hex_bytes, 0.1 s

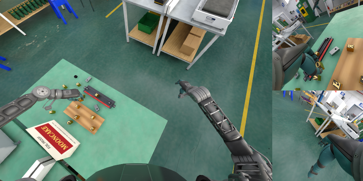R 330 665 263, 0 100 0, 0 0 100, 96, tips 15 -12 123, 21 106 124, 4 106 125, -13 107 122. L -425 667 190, -1 100 -3, -90 -2 -43, 12, tips 15 -27 124, 16 -62 125, 7 -45 62, -10 -43 56. Camera 1565, 0 93 36, 100 0 0

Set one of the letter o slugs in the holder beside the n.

8008008008008008000008008008008008008008008008008008008007D572A8057FE7F36B0FFF800800800800800800800800800800800800
